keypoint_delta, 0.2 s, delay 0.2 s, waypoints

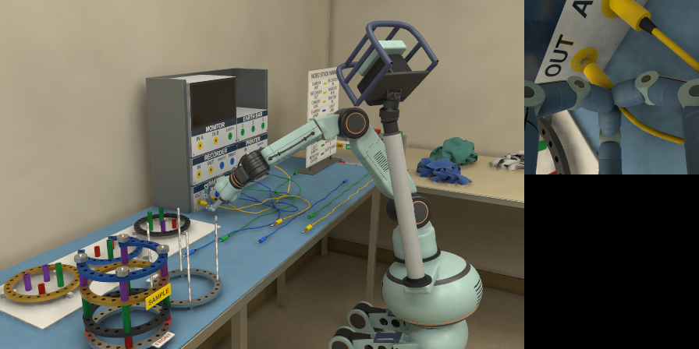R -184 572 1602, -65 66 39, 57 75 -32, 1, tips 0 -7 130, 9 3 133, -9 3 133. Base. Camera 606, 0 28 96, 100 0 0

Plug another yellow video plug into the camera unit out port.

R487501508501501498495495502t500506496i485494488m516493487 B500499500
